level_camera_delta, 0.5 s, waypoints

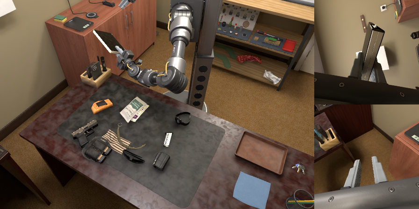R -266 860 1787, -67 57 -48, -58 0 81, 24. L -233 835 1192, -58 -17 79, -51 84 -20, 16. Base. Camera 1890, 0 74 67, 100 -1 0

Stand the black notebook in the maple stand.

R500500500 L461437528471549538484
